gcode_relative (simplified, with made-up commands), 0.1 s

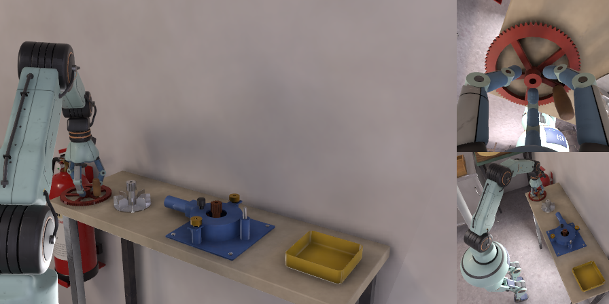R 446 372 27, 1 0 -100, 0 -100 0, 36, tips 0 -27 147, 22 13 147, -22 13 147. Base. Camera -453 -739 606, 78 53 -32, 56 -83 0

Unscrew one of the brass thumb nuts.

G91 G1 X0.0 Y0.0 Z0.0 A0.0 B0.0 C0.0 S42.7
M100 (index) -1.0 -0.8 0.0
